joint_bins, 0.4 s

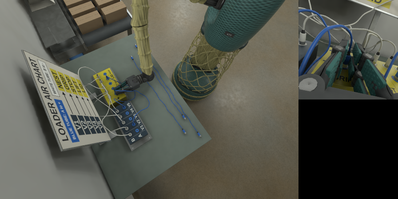R joints 118 35 13 107 6 85 151, 850 -489 908, 84 -54 0, -54 -84 1, 12. Torso joints 609. Base. Camera 1116 -165 1809, -32 -12 -94, -45 89 4

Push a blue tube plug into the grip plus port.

127 128 128 127 128 129 128 62 128 128 128 128
